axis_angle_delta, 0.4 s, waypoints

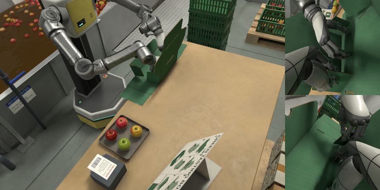R 683 -21 818, 1 0 -100, 19 98 0, 80, tips 11 3 134, 25 99 135, 6 100 135, -11 100 131. L 698 106 859, 48 13 -87, -50 85 -15, 0, tips 17 -42 134, 29 -54 135, 7 -56 135, -12 -58 132. Base. Camera 1242 -938 1812, -40 52 -75, 85 52 -10

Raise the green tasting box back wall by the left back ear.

right position: 0.1 -0.3 -1.7; rotation: -0.87 0.42 -0.24 3.3; gripper: 8.5; thumb: 0.0 0.0 0.0; index: 0.0 0.0 0.1; middle: -0.4 0.8 0.3; ring: 0.0 0.0 0.0
left position: 1.2 -1.3 -0.9; rotation: -0.33 0.41 0.85 17.2; thumb: 0.1 -3.3 -1.6; index: -0.7 1.6 -0.8; middle: -0.1 0.7 -0.3; ring: 0.1 0.9 -0.4
